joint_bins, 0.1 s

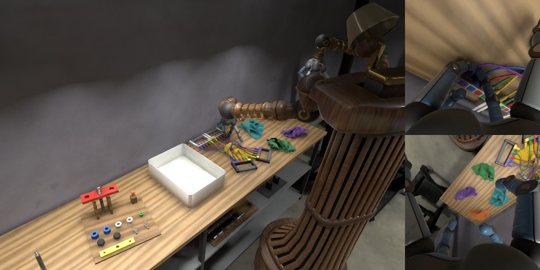R joints 42 103 -69 120 112 -101 55, 517 -108 504, 0 0 -100, 89 46 0, 163, tips 0 -148 155, 80 0 179, 0 35 132, -80 0 179. L joints 44 71 -101 72 74 -77 60, 758 344 18, -4 5 -100, -88 -47 1, 163, tips 0 148 155, 11 12 178, 0 -34 132, -11 12 178. Torso joints 399. Base. Camera -903 1095 1170, 80 -26 -54, -28 -96 5

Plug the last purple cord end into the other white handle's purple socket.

128 128 128 128 128 128 128 212 128 128 128 128 128 128 128 128 128 128 128 128 128 128 128 127 128 128 127 213 128 128 128 128 128 128 128 128 128 128 128 128 128 128 128 128
